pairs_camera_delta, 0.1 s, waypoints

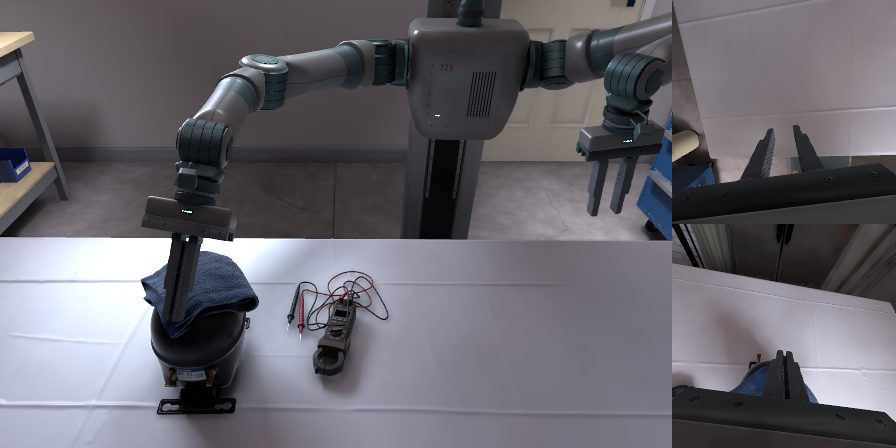R -244 132 761, -17 98 -5, -98 -17 5, 4. L 522 -33 985, 11 82 56, -99 11 3, 34. Camera 733, 0 -83 -56

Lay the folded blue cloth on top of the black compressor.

R: position x=+0 y=+13 z=+8 rotation rx=-0.1 ry=+0.0 rz=+0.0 grip=+4 | L: position x=+0 y=+0 z=+0 rotation rx=+0.2 ry=+0.0 rz=-0.3
